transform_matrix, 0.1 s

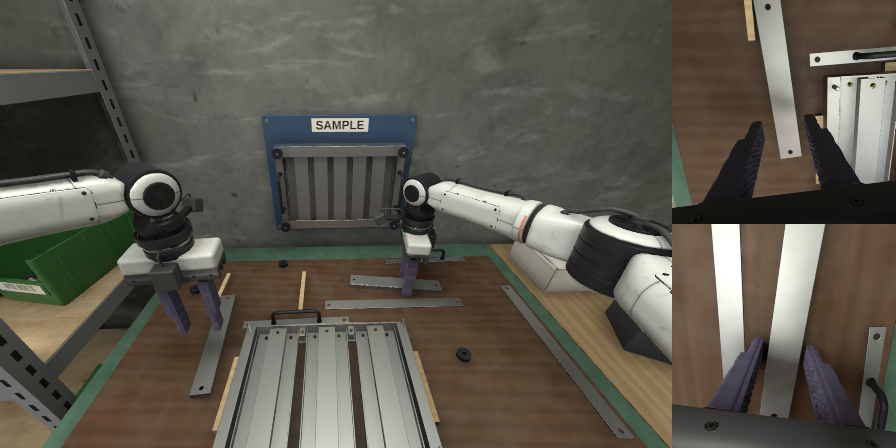R 593 -334 25, 1 0 -100, 93 -36 1, 46. L 528 119 108, 0 0 -100, -16 -99 0, 46. Base. Camera 156 -25 506, 82 -24 -52, -28 -96 0
right matrix: 0.364 0.932 0.006 0.593 0.932 -0.364 -0.004 -0.334 -0.002 0.007 -1.000 0.025; gripper: 0.046
left matrix: 0.988 -0.155 -0.001 0.528 -0.155 -0.988 -0.003 0.119 0.000 0.003 -1.000 0.108; gripper: 0.046
base: 0.000 0.000 0.000

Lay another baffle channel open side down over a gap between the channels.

right gripper: 0.006
